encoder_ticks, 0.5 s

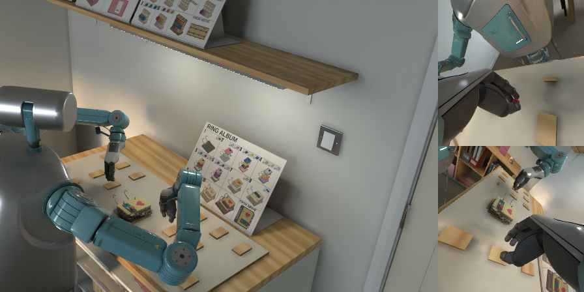R joints 62 54 -41 116 91 -79 -24, 459 -190 92, 0 0 -100, 25 97 0, 23, tips 15 27 124, 24 65 125, 6 66 125. L joints 98 42 -86 94 124 -86 -81, 448 150 91, 0 0 -100, 68 73 0, 8, tips 15 -34 125, 24 -56 126, 7 -58 125. Torso joints 215. Base. Camera -363 -1175 1005, 65 62 -44, 71 -70 8
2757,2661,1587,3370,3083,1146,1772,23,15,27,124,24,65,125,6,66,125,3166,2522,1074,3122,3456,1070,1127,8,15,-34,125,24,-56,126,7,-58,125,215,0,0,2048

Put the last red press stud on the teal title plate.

2767,2667,1574,3371,3088,1155,1773,23,15,28,124,24,65,125,6,66,125,3162,2315,1059,3089,3437,1114,1173,0,17,-40,123,24,-52,125,7,-56,125,215,0,0,2048
